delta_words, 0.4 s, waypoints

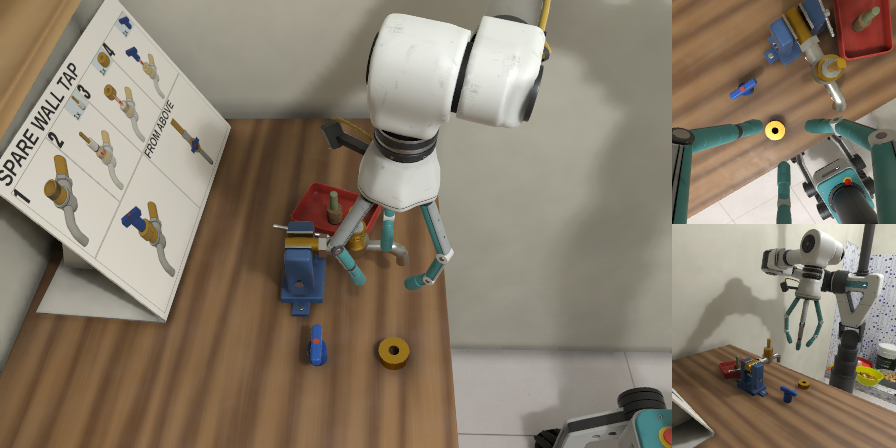R 35 622 491, -7 100 5, 90 4 43, 54, tips 0 -33 200, 29 17 199, -29 16 200. Base. Camera 777, -3 74 67, 100 4 0

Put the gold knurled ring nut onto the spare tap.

R right 11 down 104 near 28 tipnear 2 ccw 17 tipright 4 open 1t500500500i500500500m500500500 B500500500
